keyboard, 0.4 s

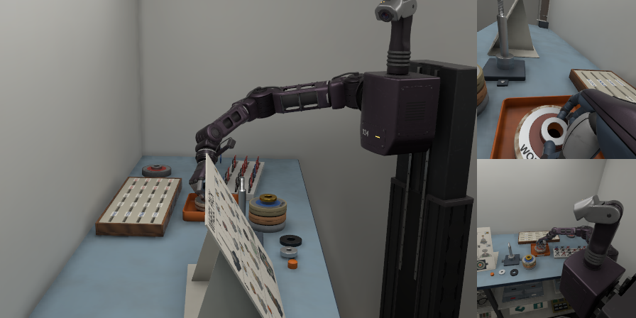R -63 553 1594, 38 88 -28, -60 1 -80, 19, tips 15 17 91, 15 60 92, 5 38 53, -9 36 47, -18 35 43. Base. Camera 1492, 0 26 96, 100 -2 0

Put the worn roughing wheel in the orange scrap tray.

> d1 f10 x1 thumb -1 -15 5 index -1 16 7
